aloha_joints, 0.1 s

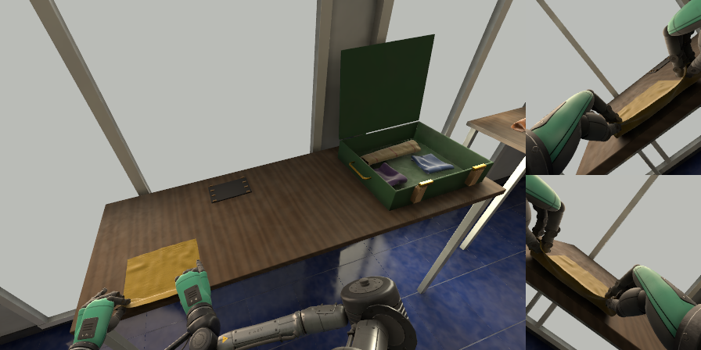R joints 47 47 -94 119 -39 -68 101, 454 -63 51, 64 10 -76, 75 13 65, 0, tips 15 40 125, 22 50 125, 3 46 125, -13 47 122, -28 88 110. L joints 72 51 -120 122 -35 -70 117, 455 109 50, 63 -11 -77, -76 14 -64, 0, tips 15 -40 125, 23 -48 125, 7 -49 126, -12 -47 122, -28 -88 110. Torso joints 325. Base. Camera 54 -214 700, 75 -18 -63, -29 -95 -8
[1.261, 0.896, -2.101, 2.124, -0.614, -1.230, 2.034, 0.00, 0.015, -0.040, 0.125, 0.023, -0.048, 0.125, 0.007, -0.049, 0.126, -0.012, -0.047, 0.122, -0.028, -0.088, 0.110, 0.819, 0.817, -1.634, 2.077, -0.683, -1.191, 1.759, 0.00, 0.015, 0.040, 0.125, 0.022, 0.050, 0.125, 0.003, 0.046, 0.125, -0.013, 0.047, 0.122, -0.028, 0.088, 0.110, 0.325, 0.000, 0.000, 0.000]

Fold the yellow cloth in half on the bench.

[1.313, 0.923, -2.079, 2.151, -0.506, -1.164, 1.982, 0.00, 0.019, -0.069, 0.111, 0.019, -0.032, 0.118, 0.005, -0.039, 0.121, -0.012, -0.047, 0.122, -0.028, -0.089, 0.110, 0.863, 0.834, -1.603, 2.112, -0.546, -1.164, 1.684, 0.00, 0.019, 0.069, 0.111, 0.018, 0.031, 0.117, 0.005, 0.038, 0.121, -0.013, 0.047, 0.122, -0.028, 0.089, 0.110, 0.325, 0.000, 0.000, 0.000]
